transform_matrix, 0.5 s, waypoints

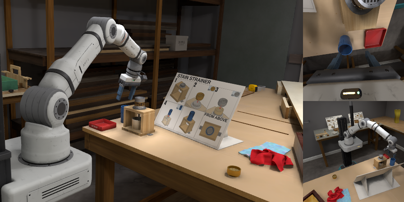R 691 260 138, -10 27 -96, -99 4 12, 74. Camera -486 -833 506, 77 60 -23, 62 -78 5
matrix: -0.073 -0.992 -0.104 0.691 -0.963 0.043 0.265 0.260 -0.259 0.119 -0.959 0.138; gripper: 0.074

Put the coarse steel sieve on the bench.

matrix: -0.753 -0.649 -0.106 0.663 -0.601 0.614 0.512 0.247 -0.267 0.449 -0.852 0.173
